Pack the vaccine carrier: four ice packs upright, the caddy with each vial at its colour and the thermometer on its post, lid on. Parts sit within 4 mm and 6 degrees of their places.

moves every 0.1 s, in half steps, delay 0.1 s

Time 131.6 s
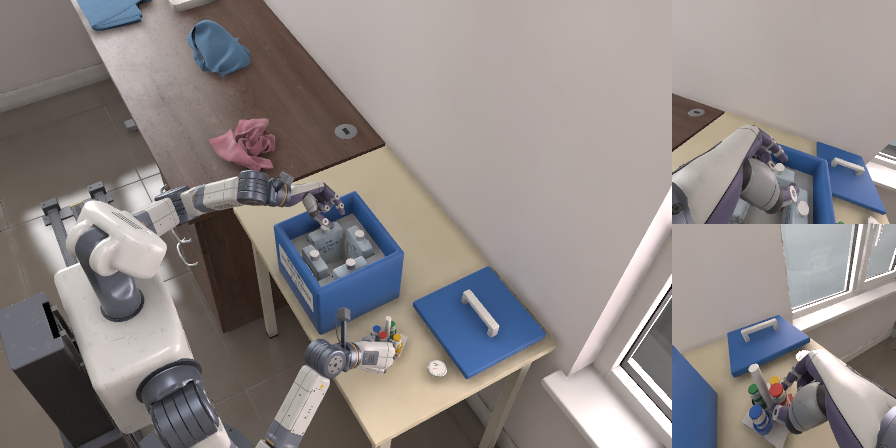C551 R529871460519570569596500473009t515529624i516560625m507545562r490543556l478541551e454874371 L500818516566565461449500414020t515478624i515429625m506457574r490459566l479461559e396838542

hold
hold
hold
R502508499500500503500e510498493
R503516498498500504500e516494488
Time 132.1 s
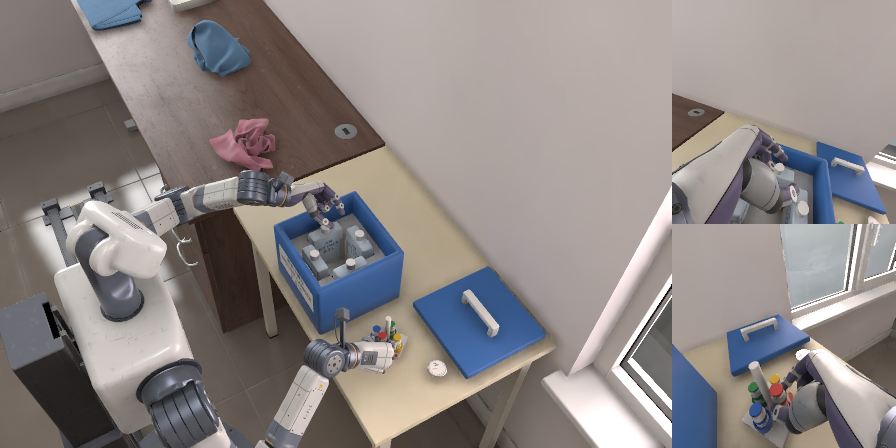C551 R529872460519570568596501473009t515529624i516560625m507545562r490543556l478541551e454874370 L500818516566565461449500414020t515478624i515429625m506457574r490459566l479461559e396838542

R503520498
R502518499498498501500
R498520501
R500520500
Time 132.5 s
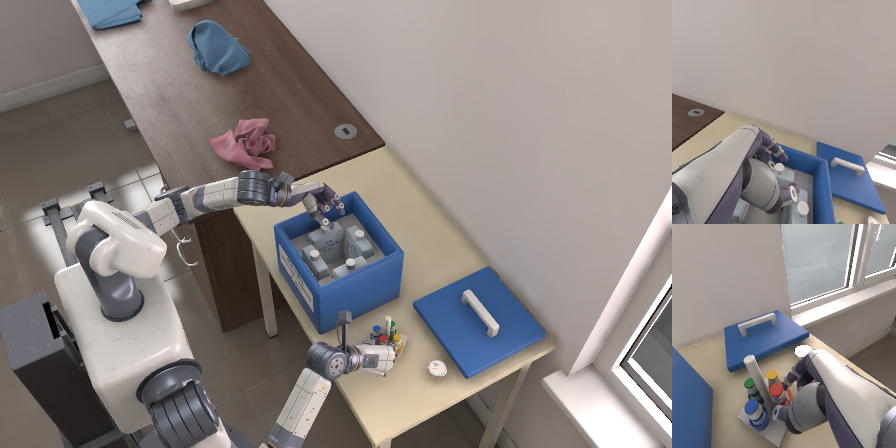C551 R529876460518571568596501473009t515529624i516560625m507545562r490543556l478541551e455874368 L500818516566565461449500414020t515478624i515429625m506457574r490459566l479461559e396838542

R500520500
R500516500
R500512500
hold
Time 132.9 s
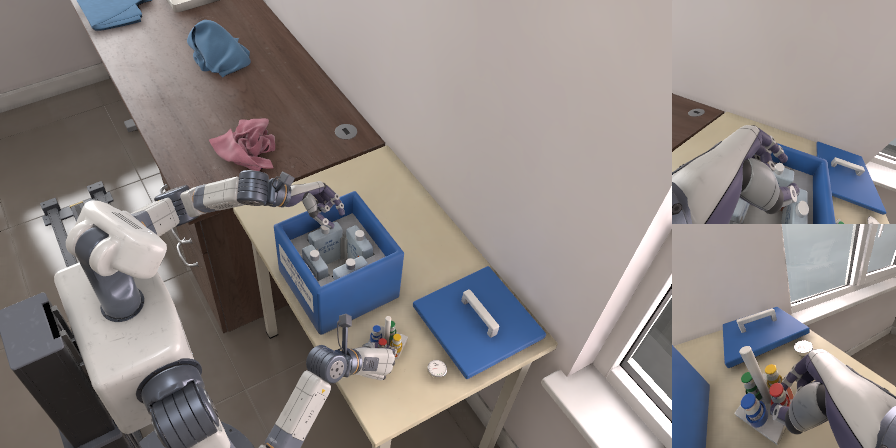C551 R529880460518571568596501474009t515529624i516560625m507545562r490543556l478541551e454874368 L500818516566565461449500414020t515478624i515429625m506457574r490459566l479461559e396838542

R500502500
R500502500
hold
Rt501508498i501493498
Rt499500500i500499500
Rt500498500i500502500
Rt500496500i500504500
Rt500494500i500509500m500500502r500499502l500499502
Rm500497504r500500504l500499504
